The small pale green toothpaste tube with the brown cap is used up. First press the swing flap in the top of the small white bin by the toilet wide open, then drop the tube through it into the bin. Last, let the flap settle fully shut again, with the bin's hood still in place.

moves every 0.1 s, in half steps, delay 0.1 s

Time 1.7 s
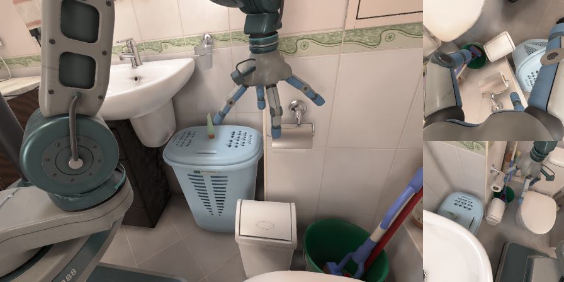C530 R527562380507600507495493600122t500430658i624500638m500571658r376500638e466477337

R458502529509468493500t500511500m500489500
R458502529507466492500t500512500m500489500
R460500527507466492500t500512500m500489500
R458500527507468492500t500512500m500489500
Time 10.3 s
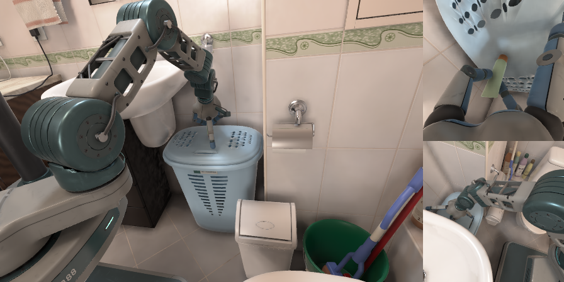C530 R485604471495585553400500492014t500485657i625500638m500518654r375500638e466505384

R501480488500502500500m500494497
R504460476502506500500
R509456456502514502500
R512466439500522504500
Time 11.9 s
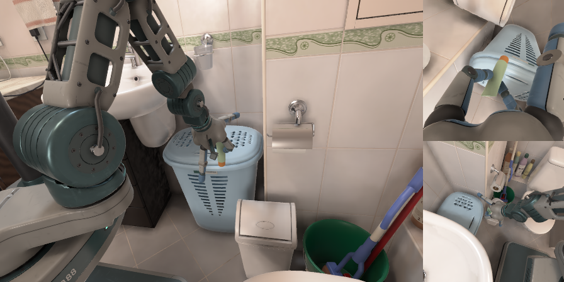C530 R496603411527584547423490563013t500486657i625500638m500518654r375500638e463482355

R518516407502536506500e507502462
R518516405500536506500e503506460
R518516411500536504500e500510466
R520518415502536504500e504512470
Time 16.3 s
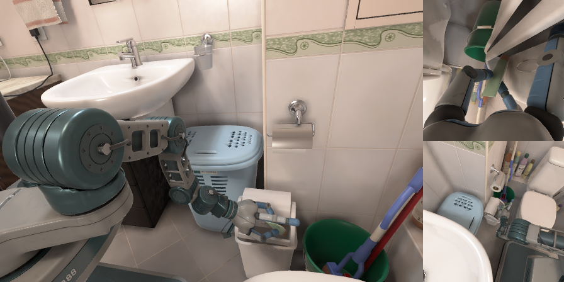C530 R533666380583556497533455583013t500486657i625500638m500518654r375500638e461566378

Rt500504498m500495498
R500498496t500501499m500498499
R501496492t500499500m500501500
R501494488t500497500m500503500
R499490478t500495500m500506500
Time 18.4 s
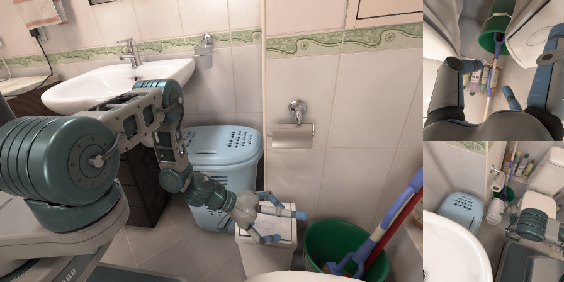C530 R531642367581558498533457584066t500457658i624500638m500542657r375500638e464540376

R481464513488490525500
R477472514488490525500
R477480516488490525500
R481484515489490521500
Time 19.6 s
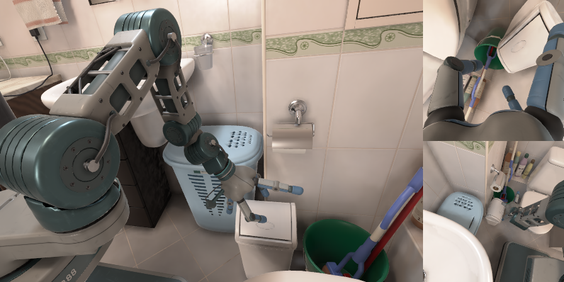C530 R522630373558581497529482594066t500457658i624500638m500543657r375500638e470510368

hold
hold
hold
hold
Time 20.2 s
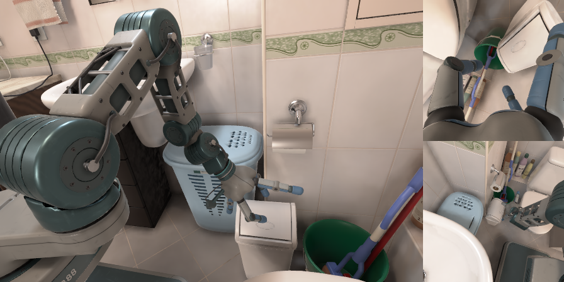C530 R522630373558581497530482594066t500457658i624500638m500543657r375500638e470510368

done
